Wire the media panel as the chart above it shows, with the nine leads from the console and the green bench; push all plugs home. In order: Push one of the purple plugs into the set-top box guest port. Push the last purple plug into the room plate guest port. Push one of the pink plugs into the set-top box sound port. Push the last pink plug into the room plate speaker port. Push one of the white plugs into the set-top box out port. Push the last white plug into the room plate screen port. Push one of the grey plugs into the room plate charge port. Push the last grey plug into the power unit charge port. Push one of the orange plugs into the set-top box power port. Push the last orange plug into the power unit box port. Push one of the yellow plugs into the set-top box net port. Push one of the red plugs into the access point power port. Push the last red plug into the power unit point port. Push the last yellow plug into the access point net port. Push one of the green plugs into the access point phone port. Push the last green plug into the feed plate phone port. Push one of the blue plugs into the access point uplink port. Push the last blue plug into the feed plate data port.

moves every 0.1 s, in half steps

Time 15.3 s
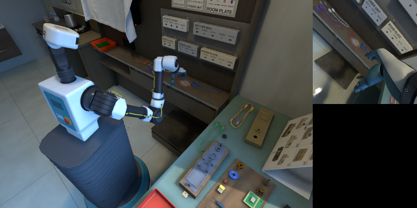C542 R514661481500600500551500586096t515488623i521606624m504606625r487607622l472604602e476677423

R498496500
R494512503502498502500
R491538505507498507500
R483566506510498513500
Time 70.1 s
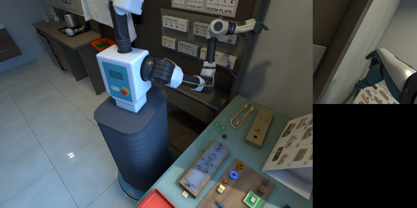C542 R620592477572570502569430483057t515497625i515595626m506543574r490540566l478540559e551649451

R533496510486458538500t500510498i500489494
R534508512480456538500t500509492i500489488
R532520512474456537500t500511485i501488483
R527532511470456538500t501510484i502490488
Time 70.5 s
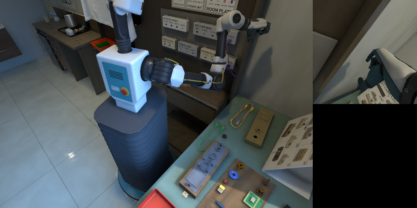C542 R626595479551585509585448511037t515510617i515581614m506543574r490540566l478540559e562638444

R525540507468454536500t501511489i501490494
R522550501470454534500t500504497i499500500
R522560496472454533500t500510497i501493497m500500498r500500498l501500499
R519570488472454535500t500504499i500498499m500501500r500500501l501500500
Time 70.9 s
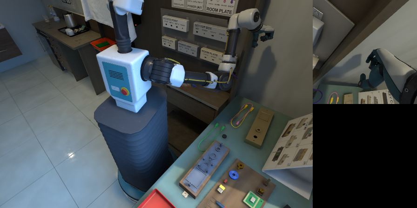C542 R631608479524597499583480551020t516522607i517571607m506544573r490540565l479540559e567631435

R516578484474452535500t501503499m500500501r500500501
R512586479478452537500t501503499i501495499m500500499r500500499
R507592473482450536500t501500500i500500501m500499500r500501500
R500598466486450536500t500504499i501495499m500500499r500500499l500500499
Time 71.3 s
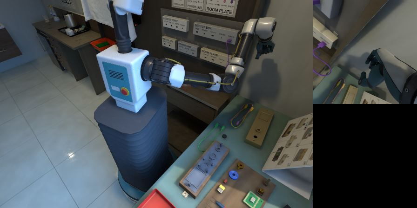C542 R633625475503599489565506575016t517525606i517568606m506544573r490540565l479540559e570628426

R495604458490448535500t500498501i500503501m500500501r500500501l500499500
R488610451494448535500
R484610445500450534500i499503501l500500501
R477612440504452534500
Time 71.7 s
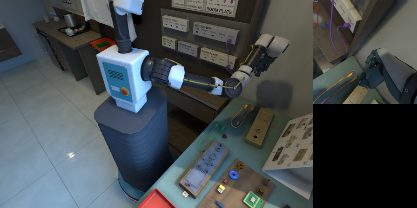C542 R631648465484597481530523592019t517523606i517570607m506544574r490540566l479539559e571628415

R470608435507456529500
R464606430511458525500
R459604424513460523500
R455596421512462521500
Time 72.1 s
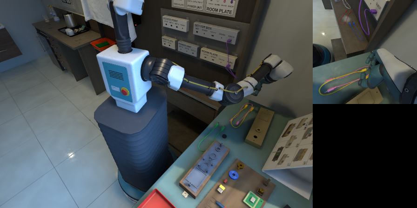C542 R623673449470593480493519598019t517523607i517570608m506544574r490540566l479539560e569630405

R450592417512462519500
R444586414514462515500
R442578414514464513500
R445564424511468511500
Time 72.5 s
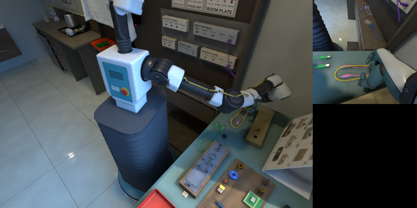C542 R612691432466592480466508594019t517523607i517570608m506544574r490540566l479539560e566631396

R453548439507472509500
R470526463505484506500
hold
hold
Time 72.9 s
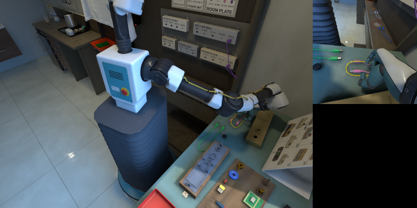C542 R608696425465591480457503590019t517523607i517570608m506544574r490540566l479539560e565632393

hold
hold
hold
R494496501
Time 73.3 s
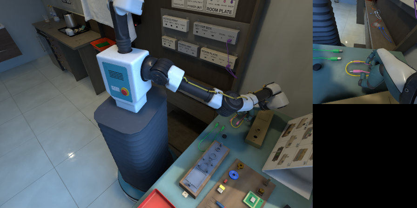C542 R608696425464591480457503590019t517523607i517570608m506544574r490540566l479539560e565633393

hold
hold
hold
R492506497t500505500i500495500
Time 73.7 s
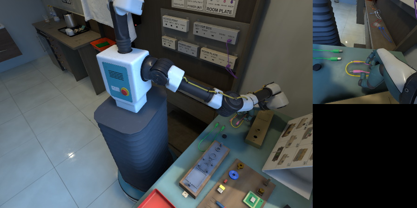C542 R608697426465591480457503590019t517523607i517570608m506544574r490540566l479539560e565633393

R487518495500498498500
R483528494i500495500
R483532492i500497500
R483532492t500501500
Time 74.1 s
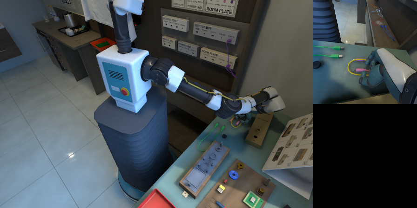C542 R606702424465591479456504590011t517528607i517565608m506543574r490540566l479539560e563635392

R483530494t500499500
R487522495500500498500t501502498i501495498m500500499r500500499l500500499
R490512497t500501500i500499500m500500501l500499500
R492506497t500504499i500497499m500500499l500500499
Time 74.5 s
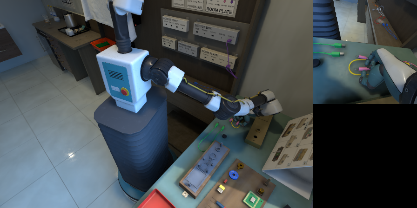C542 R604707423466592479456504590009t517529605i518563607m506543574r490540566l479539559e562637391

Rt500501501i500502501m500500501l500500501
Rr500500501
Ri499503501
Rt500499502
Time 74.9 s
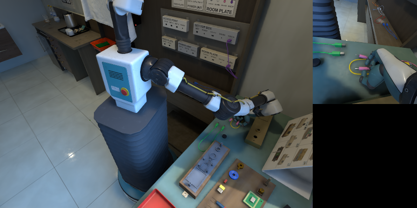C542 R604707423466592479456504590008t517531605i518564607m506543575r490540566l478539560e562637391

hold
Rt500498502l500500499
Rt501498502
Ri500501501
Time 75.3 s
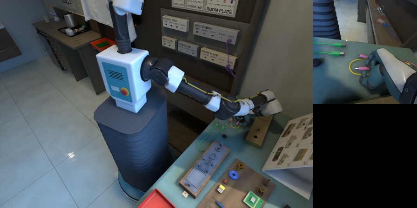C542 R604707423466592479456504590009t517530606i518565608m506543575r490540566l478539560e562637391

Rt500504502i500496501
Rt500504501
Rt500502501i501495500
Rt500499500i501494499
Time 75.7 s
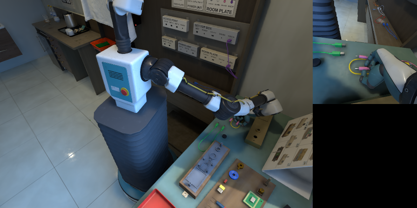C542 R604707423466592479456504590005t517532606i518561609m506543575r490540566l478539559e562636391

Rt500498500i501494499
Ri500494500
Ri500495500
Ri500499500
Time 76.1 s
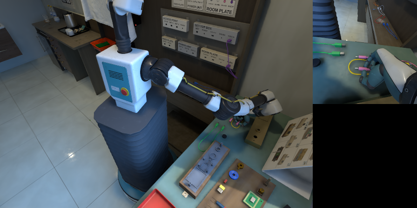C542 R604707423466592479456504590003t517530605i519554608m506543575r490540566l478539559e562637391

Rt500503500i500498498m500500499r500500499
Rt501505499i501496497m500500497r500500497l501501498
Rt500506499i501494497
Rt500505499m500500497r500500497l501501497
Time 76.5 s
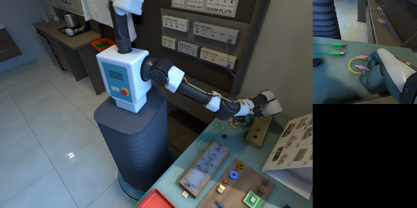C542 R604707423466592479456504590000t519534605i519554608m506543572r490540564l479540557e562637391

R492498501t499505499i501493497m500500497r500500497
R494490501m500500497r500500497l500500498
R494478503t500505498i502492496m500500497r500500497l500500498
R496462504m500500497r500500497l500500498
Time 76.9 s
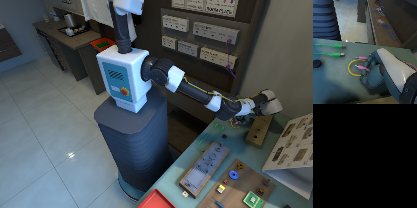C542 R604705423466592479456504590000t518534607i520554609m507544568r490540560l479540555e562635390

R500450502t500503498i501495497m500500497l500501498
R502450502i499495498m500500497r500501498l500501498
R500458502m500501499
Rr499502500l500500501
